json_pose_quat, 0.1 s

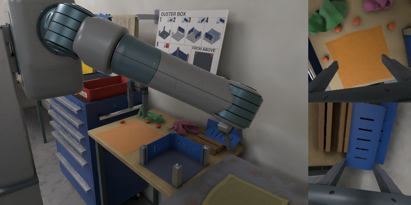R 731 -290 895, 43 5 -90, 89 11 43, 78. L 446 99 983, 0 0 -100, 0 -100 0, 128. Base. Camera -90 -815 1428, 54 77 -36, 82 -57 1
{"right": {"position": [0.731, -0.290, 0.895], "rotation": [0.148, 0.646, 0.730, 0.167], "gripper": 0.078}, "left": {"position": [0.446, 0.099, 0.983], "rotation": [0.001, -1.000, 0.000, 0.001], "gripper": 0.128}, "base": [0.000, 0.000, 0.000]}

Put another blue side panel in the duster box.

{"right": {"position": [0.730, -0.289, 0.898], "rotation": [0.147, 0.647, 0.730, 0.165], "gripper": 0.069}}
